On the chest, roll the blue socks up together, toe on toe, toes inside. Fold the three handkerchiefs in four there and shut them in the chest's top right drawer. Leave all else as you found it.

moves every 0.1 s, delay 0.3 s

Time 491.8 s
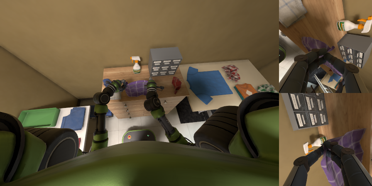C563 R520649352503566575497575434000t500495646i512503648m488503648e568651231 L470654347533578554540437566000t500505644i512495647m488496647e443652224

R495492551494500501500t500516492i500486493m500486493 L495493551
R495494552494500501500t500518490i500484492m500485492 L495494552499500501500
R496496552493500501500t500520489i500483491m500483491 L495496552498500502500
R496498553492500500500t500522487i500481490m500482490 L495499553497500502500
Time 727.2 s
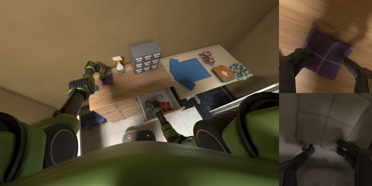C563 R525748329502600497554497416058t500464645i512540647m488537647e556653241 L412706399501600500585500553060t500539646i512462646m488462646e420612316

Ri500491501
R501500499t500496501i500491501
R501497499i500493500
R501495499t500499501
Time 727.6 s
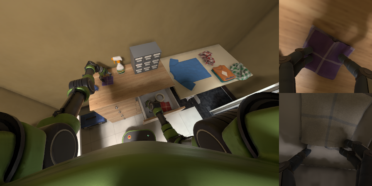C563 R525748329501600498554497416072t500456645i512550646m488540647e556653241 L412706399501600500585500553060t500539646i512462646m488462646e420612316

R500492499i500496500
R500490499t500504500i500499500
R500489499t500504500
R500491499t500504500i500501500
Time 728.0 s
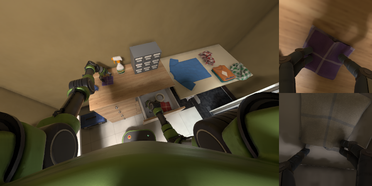C563 R526748329502600497554497416071t500453646i512541647m488540647e556653241 L412706399501600500585500553060t500539646i512462646m488462646e420612316

hold
hold
hold
hold
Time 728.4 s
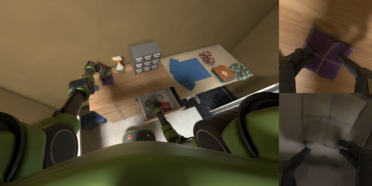C563 R526745329502600497554497416066t500457646i512540647m488540647e557653239 L412706399501600500585500553060t500539646i512462646m488462646e420612315

R500500502499499499500
R499501505
R498501508498499498500
R497501510497500498500
R496501510497500498500
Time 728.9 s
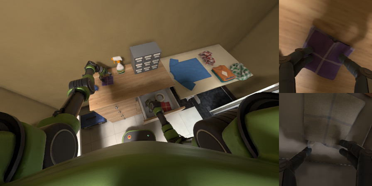C563 R525744328502600497554496416065t500458646i512540647m488540647e557653239 L412706399501600500585500553060t500539646i512462646m488462646e420612315

R495501510497500498500
R494501508
R492501507498500499500
R492501504498500499500
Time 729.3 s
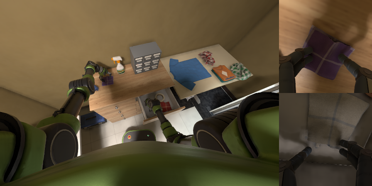C563 R525745332504600494555493416065t500458646i512540647m488540647e555654244 L412706399501600500585500553060t500539646i512462646m488462646e420612315

R491501502
R491500501499500499500
R492500499
R494499499
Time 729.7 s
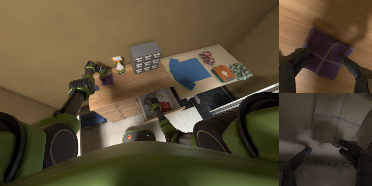C563 R522745334506599491555490417065t500458646i512540647m488540647e554654248 L412706399501600500585500553060t500539646i512462646m488462646e420612315

R497499499 L501498498
hold
hold
hold
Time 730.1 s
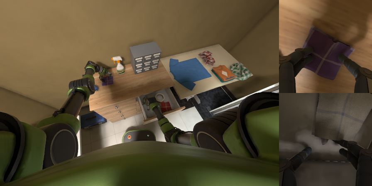C563 R520745334507599490554488417065t500458646i512540647m488540647e553654250 L412706399501600500585500553060t500539646i512462646m488462646e420612315

hold
R504493498501497501500t500505499i500495500m500495500
R508487496503493501500
R511485494504488501500t500501500i500499500m500499500
R513487494505485499500t500506499i500495499m500495499
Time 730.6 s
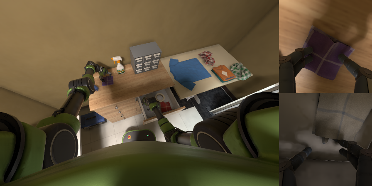C563 R519745334507599490554488417065t500458646i512540647m488540647e553654250 L412706399501600500585500553060t500539646i512462646m488462646e420612316

R513490496505483498500t500501500i500499500m500499500
R513493497505482497500t500509499i500493499m500493499
R513495499505481497500t500499500i500501500m500501500
R513497500506481497500
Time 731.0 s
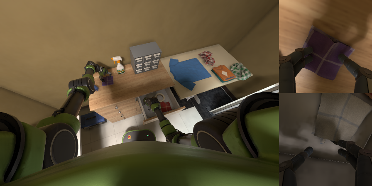C563 R522742333506600494561491421059t500461645i512537647m488537647e555654245 L412706399501600500585500553060t500539646i512462646m488462646e420612316

R513498501506480498500t500496501
R513498501507479498500
R513498501507479498500
R512499502507478498500
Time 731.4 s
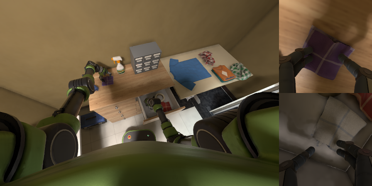C563 R526740333510599501575493434050t500466645i512534646m488533646e556654242 L412706399501600500585500553060t500539646i512462646m488462646e420612316

R511499502506478497500
R511499503506478497500
R510499502507478497500
R510499502507478498500
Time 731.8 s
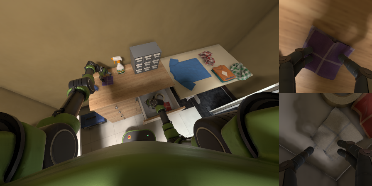C563 R530739334511599510588495452055t500463646i512536646m488535646e556653239 L412706399501600500585500553060t500539646i512462646m488462646e420612316

R509500503506478499500
R508500504506478500500
R508501505505479500500
R507502506505479500500
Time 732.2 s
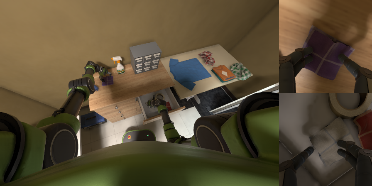C563 R533739335510597521597495477056t500463646i512536646m488535646e555653238 L412706399501600500585500553060t500539646i512462646m488462646e420612316

R506503506505480500500
R505504505505480500500
R504504504504481500500
R503506503504483500500
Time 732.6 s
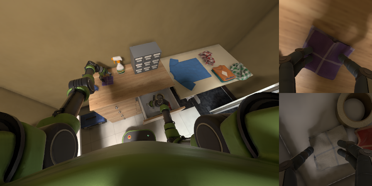C563 R536740337505596529600495500056t500463646i512536646m488535646e554653240 L412706399501600500585500553060t500539646i512462646m488462646e420612316

R501512502503487500500
R501518501501490500500
R500516501
hold
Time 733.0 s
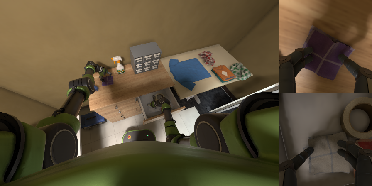C563 R537741338499594533598495519056t500463646i512536646m488535646e554654243 L412706399501600500585500553060t500539646i512462646m488462646e420612316

hold
hold
hold
hold
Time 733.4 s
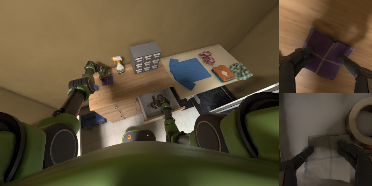C563 R537746339495594534595494529056t500463646i512536646m488535646e554654247 L412706399501600500585500553060t500539646i512462646m488462646e420612316

R500500499 L501499498
L501500498
R500501499 L501500498
R501501499 L501500498
R501502499 L501500497
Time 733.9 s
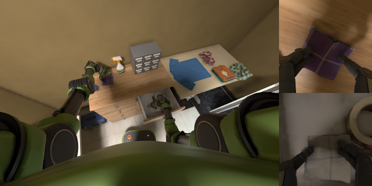C563 R537746339495594534595494529055t500463646i512536646m488536646e554654248 L412706399501600500585500553060t500539646i512462646m488462646e420611316

L501500496
R500502499
L501499497
hold
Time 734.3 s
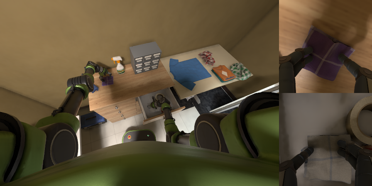C563 R537747339495594534595494529056t500463646i512536646m488536646e554654248 L412707399501600500585500553060t500539646i512462646m488462646e420609317

hold
hold
R499501500502500500500 L503501496e504514492
R497501500503500500500t500501500 L505502490e510538475
